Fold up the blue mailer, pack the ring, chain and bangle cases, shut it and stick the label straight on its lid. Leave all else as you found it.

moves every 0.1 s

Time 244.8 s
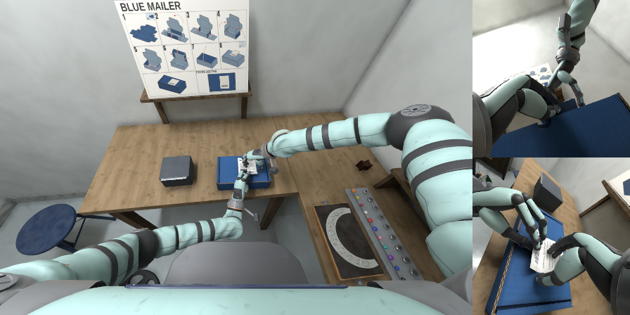C554 R518646344504600498411504545043t513511604i518566605m503567605e588557308 L512644335539526588519592465000t512469604i518457605m504456604e439619265 E500552

Ri499506501 Lt501502500i500497500m500497500
Lt501504500i500493500m500495500
Ri499506500 Lt502506500i500493500m500495501
Rm501504502 Lt502506500i500494500m500496501
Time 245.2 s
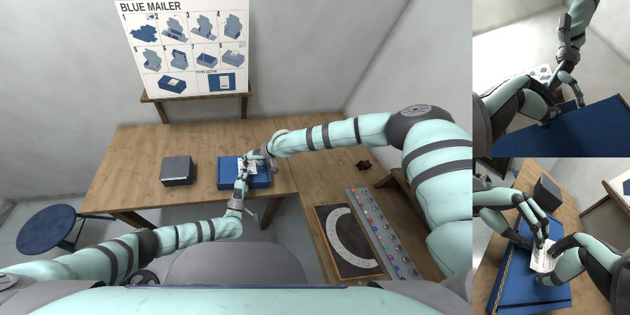C554 R518646344504600498411504545044t513511604i518567606m503568605e588557308 L512644335539526588519592465006t511471604i518452605m504451604e439619266 E500552

Ri499507500 Lt502507501m500497501
Lt502509501i500496501m500497501
L499499500t502511501m500497500
L499497501t502512501i500497500m500497500
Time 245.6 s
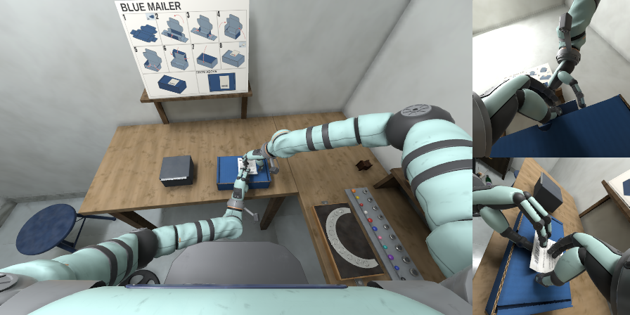C554 R518646344504600498411504545044t513511604i518567605m503568605e588557308 L512643335539526588519592465013t513473604i518447606m504447605e439619266 E500552

Rm501505502 L499497501t502514501i500497500m500496500
L500497501t502513501m500497500
L500499497t501512500
L501500493
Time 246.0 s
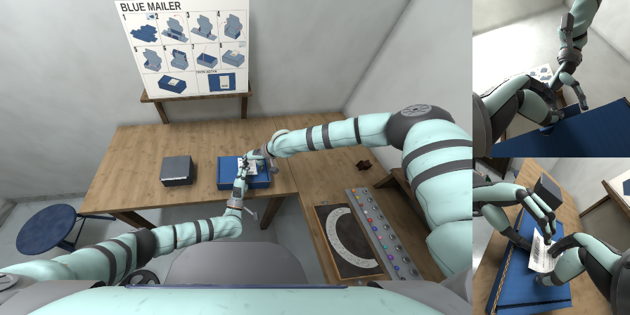C554 R518646344504600498411504545044t513511604i517568605m504568605e588557308 L512642335539526588519592465023t513480604i518444606m504443605e438619266 E500552

Ri499507500 L501501490t501509500
L501502488
Ri499507500 L500502486
Rm499506503 L498501487
